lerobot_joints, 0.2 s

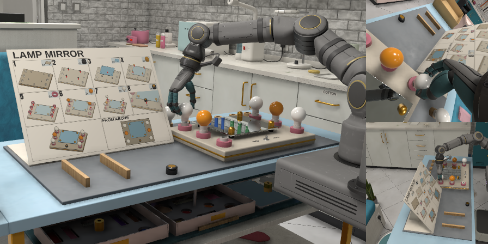R joints 15 60 62 64 -33 68 -54, 542 195 946, -1 -26 -96, 3 96 -27, 35, tips 12 15 104, 20 63 105, 5 63 105. Torso joints 539. Base. Camera -549 951 1234, 80 -55 -24, -56 -83 4
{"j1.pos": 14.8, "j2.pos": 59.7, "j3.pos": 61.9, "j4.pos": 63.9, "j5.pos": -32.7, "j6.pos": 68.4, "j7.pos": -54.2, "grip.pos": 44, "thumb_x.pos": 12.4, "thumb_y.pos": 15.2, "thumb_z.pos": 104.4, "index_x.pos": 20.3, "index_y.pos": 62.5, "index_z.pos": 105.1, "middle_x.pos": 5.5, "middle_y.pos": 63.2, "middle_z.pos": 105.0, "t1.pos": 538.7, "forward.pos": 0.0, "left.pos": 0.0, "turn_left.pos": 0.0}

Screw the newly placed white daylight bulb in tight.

{"j1.pos": 15.0, "j2.pos": 47.4, "j3.pos": 51.5, "j4.pos": 77.3, "j5.pos": -31.5, "j6.pos": 51.0, "j7.pos": -14.0, "grip.pos": 25, "thumb_x.pos": 14.5, "thumb_y.pos": 32.8, "thumb_z.pos": 100.4, "index_x.pos": 19.2, "index_y.pos": 53.7, "index_z.pos": 103.3, "middle_x.pos": 5.3, "middle_y.pos": 52.3, "middle_z.pos": 102.1, "t1.pos": 538.7, "forward.pos": 0.1, "left.pos": 0.1, "turn_left.pos": 0.0}
